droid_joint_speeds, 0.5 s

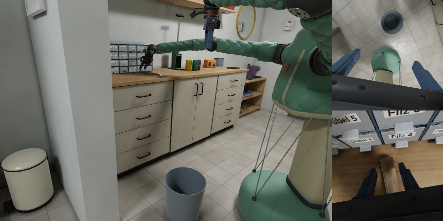R joints 99 41 -114 46 -99 56 -130, 1099 -661 908, 45 -35 -82, -61 -80 0, 46. L joints 114 43 -89 116 113 -97 75, 631 117 1129, 0 0 -100, 0 -100 0, 110. Torso joints 546. Camera 756 1096 1132, 6 -94 -33, -100 -8 4

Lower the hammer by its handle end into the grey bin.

[-0.13, -0.08, 0.04, -0.29, 0.08, 0.01, -0.03, 0.58, 0.00, 0.00, 0.00, 0.00, 0.00, 0.00, 0.00, 0.00, 0.000]
